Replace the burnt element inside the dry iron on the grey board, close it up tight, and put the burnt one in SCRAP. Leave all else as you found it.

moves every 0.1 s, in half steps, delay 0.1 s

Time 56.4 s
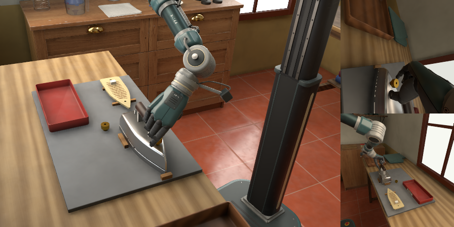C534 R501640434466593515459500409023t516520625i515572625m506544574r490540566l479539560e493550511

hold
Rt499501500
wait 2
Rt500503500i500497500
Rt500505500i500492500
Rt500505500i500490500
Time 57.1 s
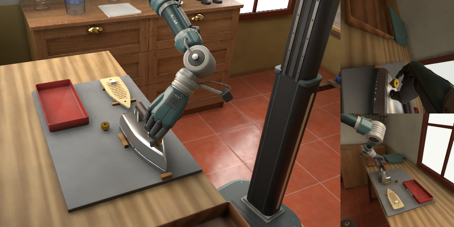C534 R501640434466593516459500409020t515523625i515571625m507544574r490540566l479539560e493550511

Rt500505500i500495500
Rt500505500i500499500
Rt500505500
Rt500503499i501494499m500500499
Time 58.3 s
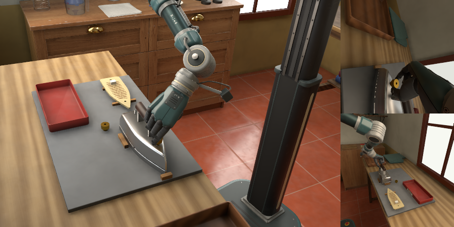C534 R501639434465593515461500408010t515529624i515564626m507544568r490540560l479540554e493549512

R504496502500482500500t502516495m500500497r500501497l500501498
R506494501500484500500m500500497l500501498
R506492501
R503492500m500501498r499501499l500501499
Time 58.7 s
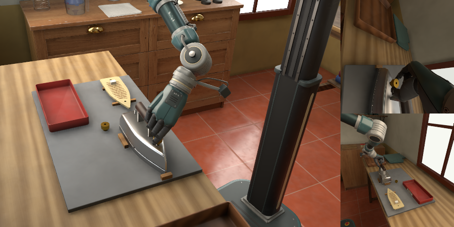C534 R501639434464593511471500404009t515530624i515564626m507544564r490541557l478541552e491548514

hold
hold
Rt501510498i502487496r500501499
Rt501506499i501491498
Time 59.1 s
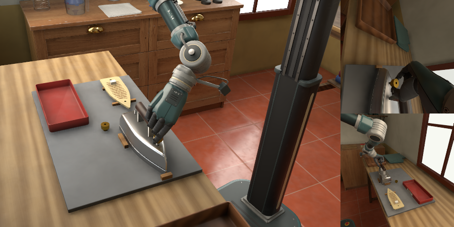C534 R501638434464593511472500404010t515530624i515564626m507545563r490542557l478542551e491547514

hold
R503494500
R504490499m500500501
R507482500
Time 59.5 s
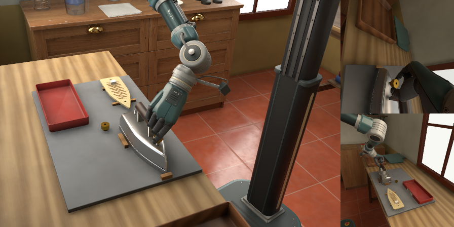C534 R501638434464593511471500404011t516528624i515564626m507545563r490543556l478542551e491547514

R517478500
R538480502500502500500e502496489
R558488502500504500500e510506480
R574498503500506500500t500510498i501490497e518520474
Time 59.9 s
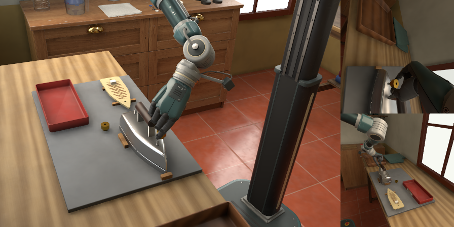C534 R506634435464593511471500404011t516528625i515564626m507545564r490543556l478542551e491546512

R577510503500506500500t500511497i502488496e525532474
R562530504t500513496i502487495m500500499e528538477
R540546503501502502500t501515495i502485495e528538484
R518560501501502502500t501513496i502488496e527538490
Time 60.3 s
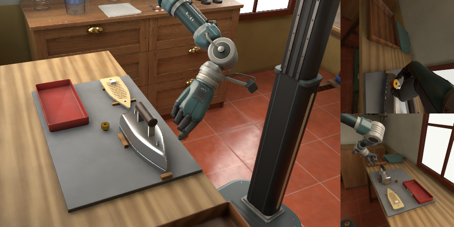C534 R519638435465593512468500405011t515528624i515563625m507545563r490543556l478542551e496554508

R507562500t500507498i501493498e527544503
R502548499t500508498i501492498e522542513
R503530500t501510498i502490498e516532515
R503514500t501512497i502488497
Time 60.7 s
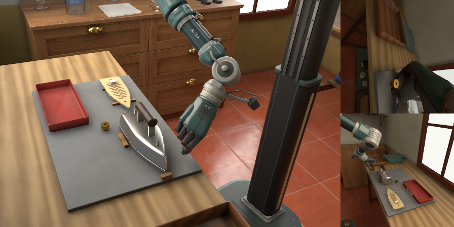C534 R520649435464593513467500406011t515528624i515563625m507545563r490543556l478542551e501562509

Rt501508499i501492498
hold
Rm500500501
Rt500508498
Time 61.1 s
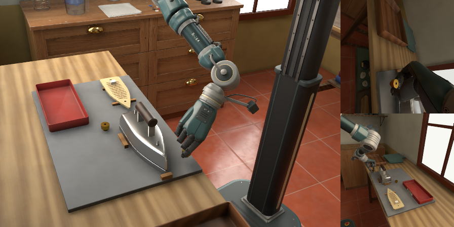C534 R521650435464593513467500406011t516528625i515563626m507545563r490543556l478542551e502562510

hold
hold
R502504499
R502510499
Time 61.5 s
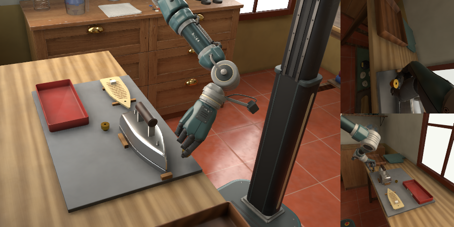C534 R521650435464593513467500406011t515528625i515563626m507545563r490543556l478542551e502562510

R504520499
R504524499
R504520499
R502514499t501506498i501494498
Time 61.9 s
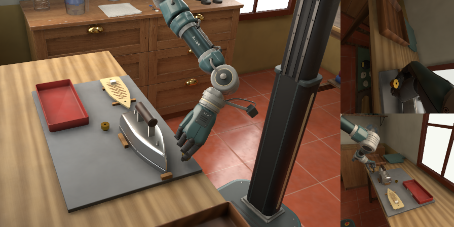C534 R521654435464593513467500406011t515528625i515563626m507545563r490543556l478542551e504565509

R500510500t500502500i500498500
Rt500499500i500501500
R503502500t500499500i500501500
Rt500498500i500502500
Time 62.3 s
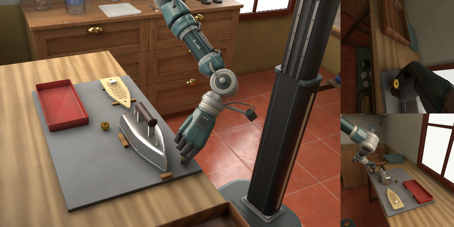C534 R520656435464593513467500406013t515527625i515565626m507545563r490543556l478542551e504565509

Rt500497500i500503500
Rt500495500i500506500m500499502r500499501l500499501
Rt500495500i500506500m500499505r500497503l500500503
Rt500497500m499499507r500498506l500499504
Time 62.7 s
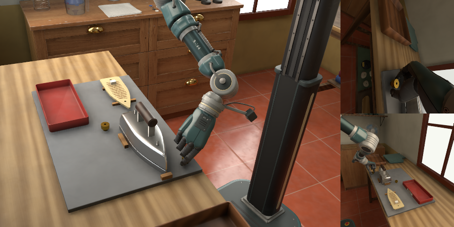C534 R521656435464593513467500406019t515523625i515569626m507544565r490542557l478541552e504566509

R503490500m499500506l501497504
R503474500m500500505r500500503l501498504
R502452499m500500502r500500502l501499504e478472501
R500430500m500500502r500500502e471462501
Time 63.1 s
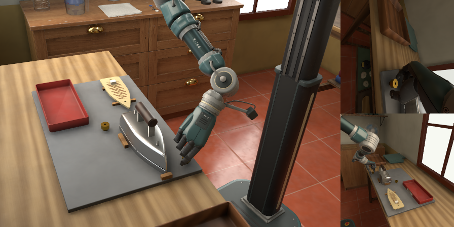C534 R521653435464593512467500406022t515521625i515572626m506543572r490540562l479539557e502563510

R503414500m500500502r500500502e467456502
R503408500r500500502l500500501e466454505
R503408500r500500502e470454503
R502410499e472454503
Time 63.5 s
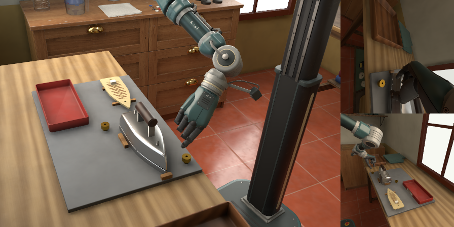C534 R521635435465593512467500406022t515521625i515572626m506543574r490540565l479539559e495554511

R503424500e480462503
R504444499e486472501
R503470500
R502488499
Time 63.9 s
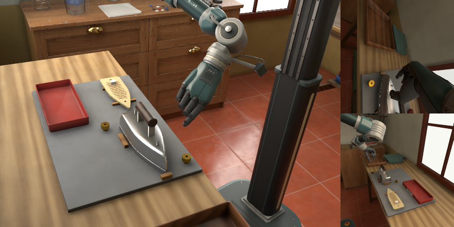C534 R521621436465593512467500406022t515521625i515572626m506543574r490540566l478539560e492548511

hold
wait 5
R504500499
Rt500496501i501506501m499500506
Rt500485501i502516501m499505523
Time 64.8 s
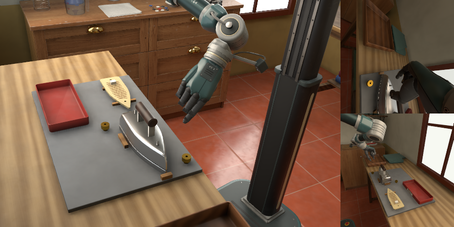C534 R521621435465593513467500406022t515521625i515573626m506543574r490540566l478539560e492548511

Rt500475500i505525500m498528543
Rt500473498i506526498m499550542
Rt500481497i506517497m498554525
Ri504508498m503534506
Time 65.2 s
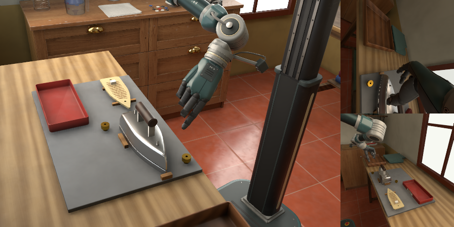C534 R521621435465593513467500406082t515493625i521601625m504580623r490540566l478539560e492548511

Rm502517500
Rm502507500
hold
R500500503497502500500t500510501i500492501m500492500
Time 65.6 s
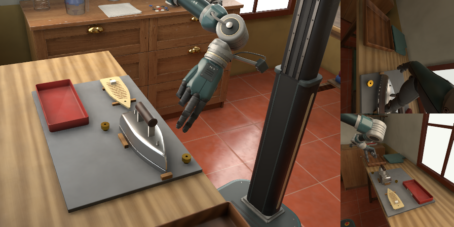C534 R521621435465593513467500406096t515488623i524606624m506605625r490540566l478539560e492548511

R495500506494506499500t500516501i500486501m500488500
R487500512492512499500t500516501i500486501m500489500
R477500519486520498500t500513500i500488500m500489500
R466500528479530498500t500514500i500488500m500488500
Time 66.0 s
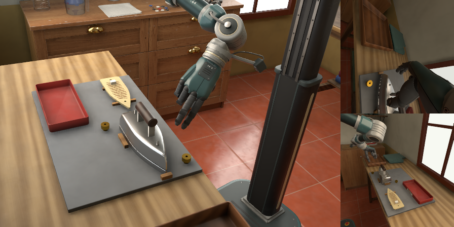C534 R518621437466593510461496408074t515504624i524591626m506594625r490540566l479539560e491549515

R457500536472538499500t500507500i500489500m500488500e494518556
R451498538469542498500t500505500i500495500m500488500
R448498541469544498500t500503500i500495500m500495500
R451500541469542498500m500496500
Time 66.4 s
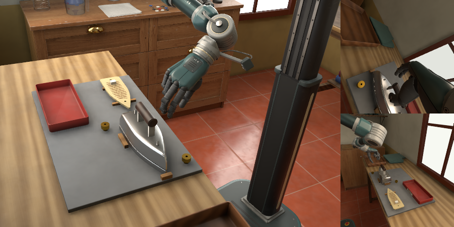C534 R509621444469595500438480424050t515514624i524580626m506579626r490540566l479539560e491554528

R452502540469542498500t501500500i500499500e506520555
R459506535472538499500t500506499i500497499m500495499r500500499l500500499e506516545
R466508528477530499500t500501500i500499500m500499500r500501500l501500500e506512532
R477512519484522499500t500507499i500496499m500497499r500500499l501500499
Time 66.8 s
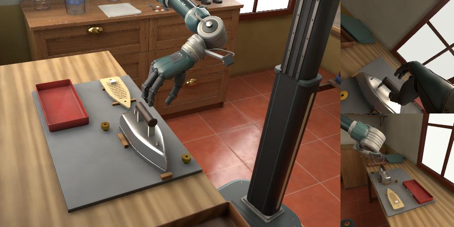C534 R499622452470595488419468450043t515518624i524576625m506575625r490540565l478539559e492557537

R485510511492514499500t500499500i500501500m500502500r500500501l500500501
R496508505i500501500
R501504502498502501500t500497501
hold
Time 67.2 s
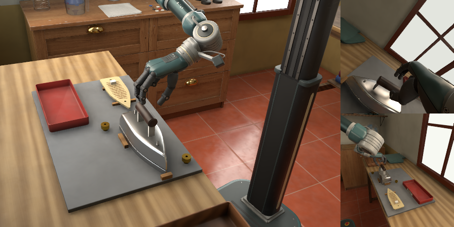C534 R496623454469594486415466459043t515519624i524576625m506576625r490540566l478539560e493559539

R502498499500500500500
R502498499
hold
hold
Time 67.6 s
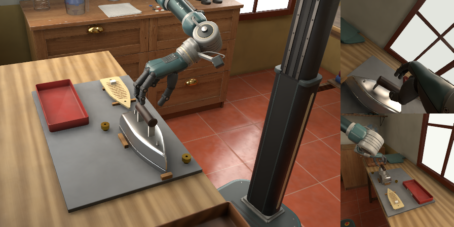C534 R496624454469594485415466460044t515518625i524576625m506576625r490540566l478539560e493559539

hold
R503506498
R499514496500498500500
R495526494
R492534493
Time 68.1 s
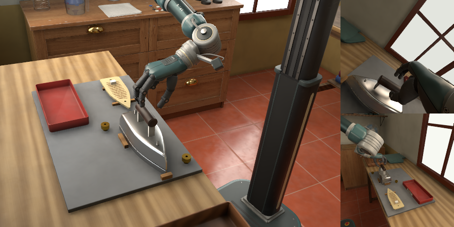C534 R495626453470594485415466459044t515518625i524576625m506576625r490540566l478539560e494560539

R492534493
R495528494
R498518497e501502492
R500510497
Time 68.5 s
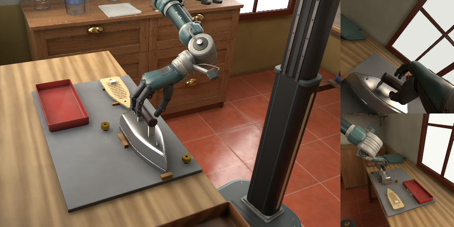C534 R494632452470594485415466459044t515518625i524576625m506576625r490540566l478539560e495562538

hold
hold
Rt500504500i500498500m500498500
Rt500509500i500492500m500492500
Rt500513500i500489500m500489500
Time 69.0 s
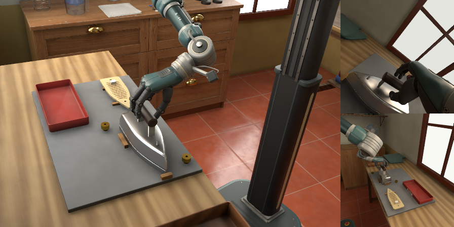C534 R493633452469594485415466459041t515520625i524575625m506575625r490540566l478539560e495562537

Rt500512500i500489500m500489500
Rt500504500i500495500m500495500
Rt500505498i499499499m500499499r500500499l501500499
Rt502517494i499494498m500494497r500500497l501500497
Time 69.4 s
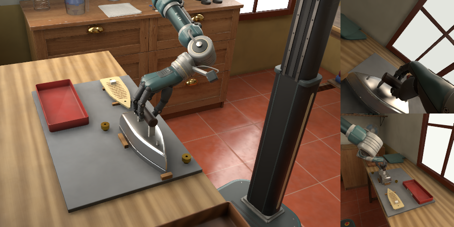C534 R493633452469594485415466459025t515527625i524567626m506567626r490540566l478539560e495562537

Rt503527489i498489496m500490495
Rt502524490m500489495r500500497l501500497
Rt502525491i498485496m499486495r500500497l501500497
Rt502525491m499486495r500500497
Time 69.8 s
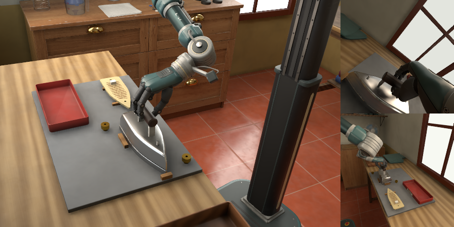C534 R493633452470594485415466459022t515530623i523567625m506567625r490540563l479539557e495562537

Rr500500497l500500498
Rt503526490r500500497l500500498
hold
Ri499487496r500501498l500501498
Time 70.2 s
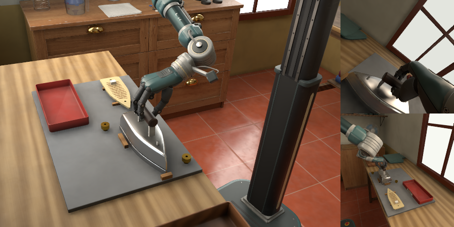C534 R493633452469594485416466459022t515530624i523566625m506566625r490540558l479540553e495562537

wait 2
Rr499501499l500501499
R502496499
hold
Rr500501499l500501499
R503496500
hold
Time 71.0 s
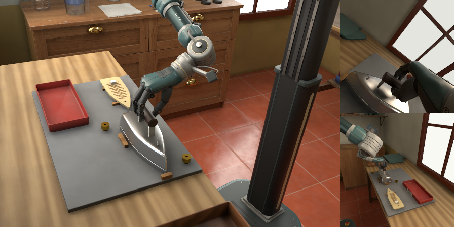C534 R493633452470594485415466459022t515529624i524566625m506566625r490542556l478542551e495562537

R503494500
R503492500
R504484499
R504474499
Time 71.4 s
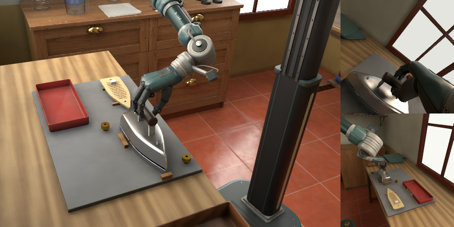C534 R493632452470594485415466459022t515529624i524566625m506566625r490542556l478542551e495561538

R502464499
R502456499
R503450500e485476503
R504448499
